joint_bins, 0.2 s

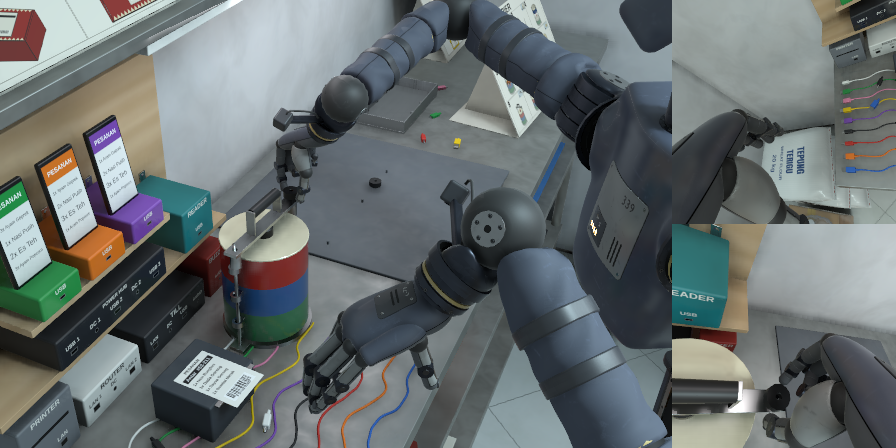R joints 111 61 -117 113 63 -85 116, 534 -346 226, 8 12 -99, 51 -86 -7, 21, tips 15 22 124, 15 72 126, 6 44 74, -10 40 66, -21 39 60. L joints 75 61 -42 123 71 -103 50, 475 270 374, 0 0 -100, -100 0 0, 96, tips 15 12 123, 21 -106 124, 4 -106 125, -13 -107 122, -28 -104 102. Torso joints 784. Base. Camera 575 861 973, -8 -82 -56, -100 8 2

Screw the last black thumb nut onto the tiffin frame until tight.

130 128 130 128 130 125 126 55 128 128 128 128 128 128 128 128 128 128 128 128 128 128 128 128 128 128 128 128 128 128 255 128 128 128 128 128 128 128 128 128 128 128 128 128 128 128 128 128 128 128
